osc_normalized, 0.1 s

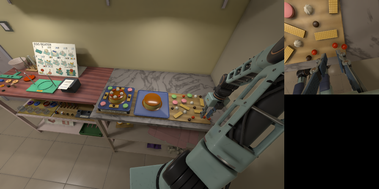R 366 -322 69, 0 1 -100, -14 -99 0, 30. Base. Camera 0 127 695, 69 -7 -72, -10 -99 0

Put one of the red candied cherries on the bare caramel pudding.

[0.009, -0.010, 0.000, 0.000, 0.000, 0.091, 0.56, 0.000, 0.000, 0.000]
